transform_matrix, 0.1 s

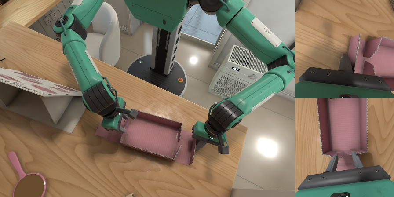R 656 157 67, -7 24 -97, 95 32 1, 45. L 588 451 16, 40 -8 -91, 21 -96 17, 0. Base. Camera 806 335 707, -41 -21 -89, -48 88 2
right matrix: -0.309 0.948 -0.072 0.656 0.918 0.317 0.237 0.157 0.248 0.007 -0.969 0.067; gripper: 0.045
left matrix: 0.890 0.212 0.403 0.588 0.263 -0.962 -0.076 0.451 0.372 0.174 -0.912 0.016; gripper: 0.000
base: 0.000 0.000 0.000

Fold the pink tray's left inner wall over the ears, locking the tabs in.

right matrix: -0.309 0.948 -0.071 0.657 0.922 0.317 0.224 0.159 0.235 0.004 -0.972 0.052; gripper: 0.052
left matrix: 0.894 0.209 0.396 0.588 0.264 -0.960 -0.089 0.446 0.362 0.184 -0.914 0.014
